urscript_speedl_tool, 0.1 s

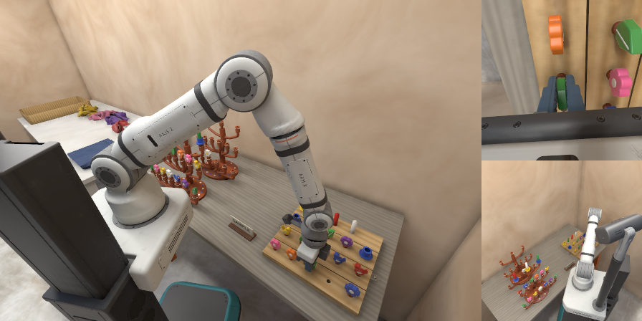R 167 643 394, 1 100 0, 63 -1 78, 11. Base. Camera 667, -4 53 85, 100 8 0

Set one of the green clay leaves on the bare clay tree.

speedl(in_tool([-0.001, 0.000, -0.054, 0.00, 0.00, 0.00]), a=5)
rq_move(254)
set_base([0.000, 0.000, 0.00])
